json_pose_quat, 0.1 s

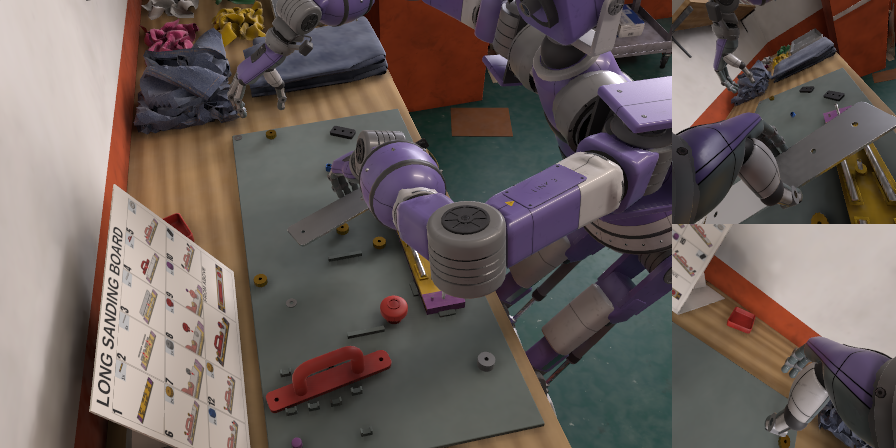R 571 -351 162, 0 0 -100, 100 0 0, 66, tips 15 6 124, 21 87 125, 4 88 125, -13 88 122. L 415 -83 101, -6 -5 -100, -38 92 -3, 52, tips 15 -10 124, 21 -77 125, 4 -78 125, -13 -78 121. Base. Camera 587 812 915, -9 -71 -70, -98 19 -7
{"right": {"position": [0.571, -0.351, 0.162], "rotation": [0.002, 0.706, 0.708, -0.001], "gripper": 0.066, "thumb": [0.015, 0.006, 0.124], "index": [0.021, 0.087, 0.125], "middle": [0.004, 0.088, 0.125], "ring": [-0.013, 0.088, 0.122]}, "left": {"position": [0.415, -0.083, 0.101], "rotation": [0.034, 0.193, -0.980, 0.021], "gripper": 0.052, "thumb": [0.015, -0.010, 0.124], "index": [0.021, -0.077, 0.125], "middle": [0.004, -0.078, 0.125], "ring": [-0.013, -0.078, 0.121]}, "base": [0.000, 0.000, 0.000]}

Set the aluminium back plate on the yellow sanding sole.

{"right": {"thumb": [0.014, 0.007, 0.124], "index": [0.022, 0.087, 0.126]}, "left": {"position": [0.399, -0.077, 0.103], "rotation": [0.032, 0.286, -0.958, 0.020], "gripper": 0.037, "thumb": [0.015, -0.035, 0.120], "index": [0.021, -0.062, 0.123], "middle": [0.004, -0.071, 0.123], "ring": [-0.012, -0.074, 0.121]}}
